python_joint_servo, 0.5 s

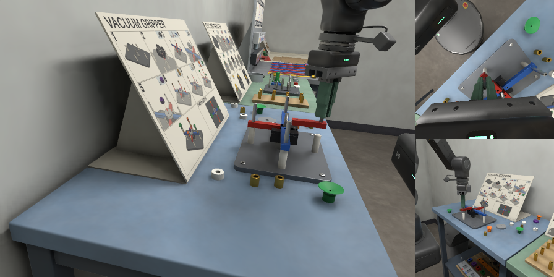R joints -24 22 117 0 42 -122, 373 69 102, 0 0 -100, 56 83 0, 7. Torso joints 469. Camera 426 703 257, 27 -89 -36, -95 -31 5
arm.servo_j([-0.421, 0.375, 2.038, 0.001, 0.728, -2.131])
arm.gripper.move(0.007)
torso.move(0.469)

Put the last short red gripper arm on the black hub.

arm.servo_j([-0.421, 0.412, 2.051, 0.001, 0.678, -2.112])
arm.gripper.move(0.000)
